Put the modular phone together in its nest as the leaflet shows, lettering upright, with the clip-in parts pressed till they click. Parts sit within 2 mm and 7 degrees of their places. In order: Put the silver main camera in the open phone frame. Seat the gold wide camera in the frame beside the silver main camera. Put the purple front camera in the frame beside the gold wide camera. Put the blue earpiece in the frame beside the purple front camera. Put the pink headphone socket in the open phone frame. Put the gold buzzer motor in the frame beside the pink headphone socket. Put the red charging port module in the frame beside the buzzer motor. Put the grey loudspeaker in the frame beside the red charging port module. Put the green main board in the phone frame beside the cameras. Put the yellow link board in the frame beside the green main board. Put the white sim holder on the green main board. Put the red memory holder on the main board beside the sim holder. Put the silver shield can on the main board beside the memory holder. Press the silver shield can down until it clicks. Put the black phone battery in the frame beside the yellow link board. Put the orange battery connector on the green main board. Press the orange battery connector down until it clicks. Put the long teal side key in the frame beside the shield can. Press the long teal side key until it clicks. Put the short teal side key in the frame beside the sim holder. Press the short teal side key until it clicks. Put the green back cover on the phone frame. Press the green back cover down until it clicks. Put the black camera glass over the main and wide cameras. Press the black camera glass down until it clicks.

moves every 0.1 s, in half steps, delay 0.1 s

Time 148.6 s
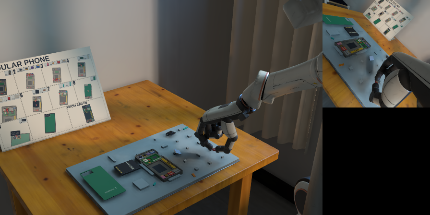C527 R541679532497600499419498558001t524551655i526581656m509564589r486560580l469559572e604571430

R395494491498522513500
R397498490500522513500
R410498491501520512500
R422498491501516510500
R429496492499514511500
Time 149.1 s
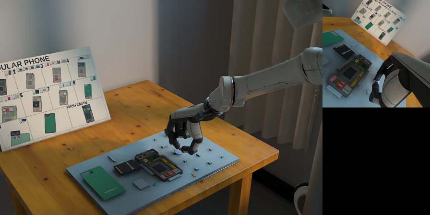C527 R513678530488599498432493573001t524551655i526581656m509564589r485561579l469559572e604570438

R435498492501514510500
R442498494501512510500
R446498493500510508500
R457500494500508506500
R465498496502508506500
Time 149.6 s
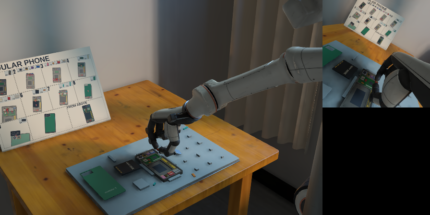C527 R496677529481598499442489581001t524551655i526581656m509564589r485561579l469559572e599570445

R479500498
hold
R500498500501500502500
hold
hold
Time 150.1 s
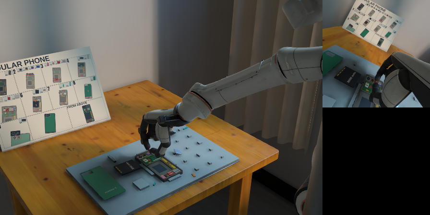C527 R490677528478598500445487583001t524551655i526581656m509564589r485561579l469559572e597570447

R501502498
R498508494499500502500
R496516493
R494524493
R494522493
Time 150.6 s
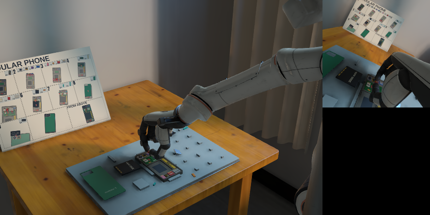C527 R489679527477597500445487583001t524551655i526581656m509564589r485561579l469559572e596570447

R497516497
R500510500
R500506500
R502500499
R506500498500502500500
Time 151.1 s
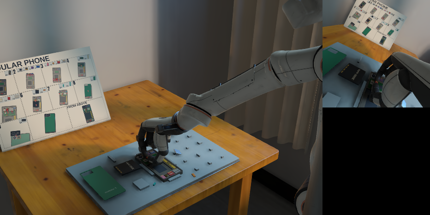C527 R488683526477597500445487583001t524551654i526581656m509564589r485561579l469559572e594570449

R508500500
R508500500
R506500498504500493500
R501500498509502481500
R499500498509502481500t499501499i500497499
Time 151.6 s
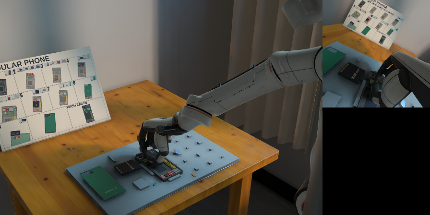C527 R489684526479598501446487583000t527552654i526583657m509564589r485561579l469559572e594570449

R499500498t500499500i500499500
R502500499501500498500t500498500i500501500
R502500499i500502500
Rt500497501
hold
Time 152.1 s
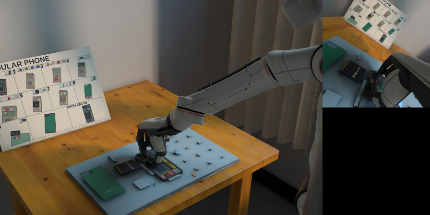C527 R489684526488599505446489583001t526552653i526584657m509564589r485561579l469559572e592570449

R502498499i500501500
Rt499496501
R502494499i500501500
R502488499t499495501i500501500r501500500l499500500
R505476503499500496500m500500501r501500501l499500501
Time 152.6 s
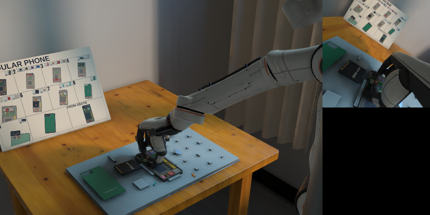C527 R489683526488599505446489583005t526549654i526585657m509564589r485561579l469559572e592570449

R510466507497500488500t499500500m500499507r501499502l499500504
R512468511494500485500m500499508r500497509l501497507
R512476511494500485500m500500508r499498506l503495506
R510486507495500489500m499500508l502498506
Rm499499507r500498505l501499505
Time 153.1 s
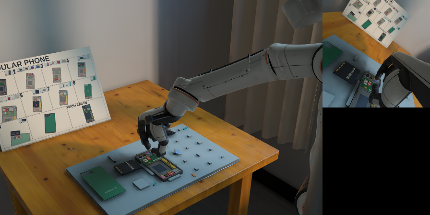C527 R492677528499600501445498584005t525548654i526586657m509563598r486558587l469555580e593570449

Rm500498505l500501504
Ri499499500m500500503r500498504l501500502
Rt499499500i499501500m500500502r500500503l501500501
R507498502499504502500t499496500i499504500r500501502
R514498506495506506500t500496500
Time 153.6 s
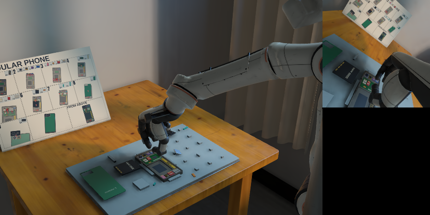C527 R492676529499600501445499584005t524547654i525586657m509562605r486556593l470556584e593570449

R531498512493514510500r500501501
R549498517489522518500
R563496523485528527500
R575496528484534532500
R575498528486536531500
